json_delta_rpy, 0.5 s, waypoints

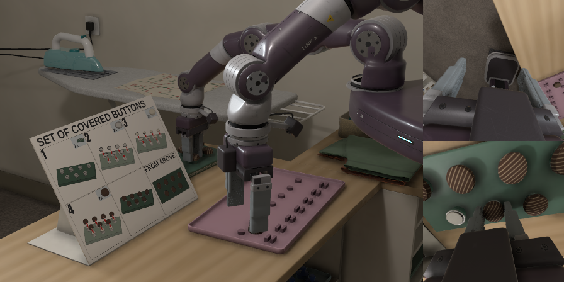R 366 -646 823, -1 1 -100, -83 -56 0, 37. L 535 191 1040, 0 0 -100, 0 -100 0, 94. Base. Camera 910 1104 1503, -31 -89 -33, -95 33 0

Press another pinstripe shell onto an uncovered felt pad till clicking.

{"right": {"position": {"x": -0.7, "y": 1.0, "z": -6.3}, "rotation": {"roll": 0.0, "pitch": 0.1, "yaw": 0.0}, "grip": 0.29}, "left": {"position": {"x": 0.0, "y": -0.2, "z": 0.0}}}
